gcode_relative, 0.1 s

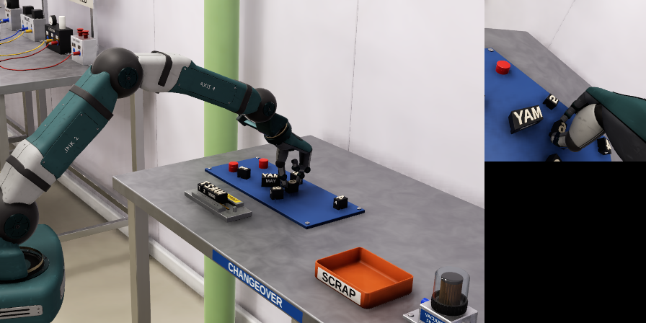R 699 259 38, -1 5 -100, 96 29 0, 14, tips 15 25 125, 15 63 126, 7 44 68. Camera 161 -1451 736, 22 91 -34, 97 -23 2

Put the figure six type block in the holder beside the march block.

G91 G1 X-2.3 Y-0.8 Z11.4 A0.0 B0.0 C0.0 S0.0
